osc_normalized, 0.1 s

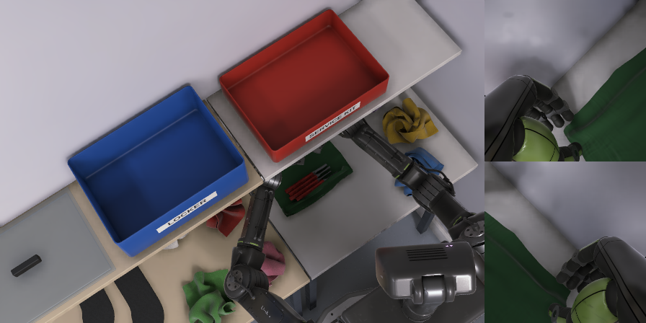R 624 -177 38, 0 0 -100, 98 18 0, 25, tips 15 27 124, 21 67 125, 4 67 125, -12 68 122, -28 70 109. L 621 22 38, -1 0 -100, -98 18 1, 27, tips 15 -26 124, 21 -68 125, 4 -68 126, -13 -68 122, -27 -71 110. Base. Camera -57 321 1932, 36 -13 -92, -55 -83 -10

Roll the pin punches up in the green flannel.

[-0.050, -0.002, 0.026, 0.000, 0.000, 0.000, 0.35, 0.000, 0.000, 0.000, 0.000, 0.000, 0.000, 0.000, 0.000, 0.000, 0.000, 0.000, 0.000, 0.000, 0.000, 0.000, -0.050, 0.001, 0.026, 0.000, 0.002, 0.014, 0.36, 0.000, 0.000, 0.000, 0.000, 0.000, 0.000, 0.000, 0.000, 0.000, 0.000, 0.000, 0.000, 0.000, 0.000, 0.000, 0.000, 0.000, 0.000]
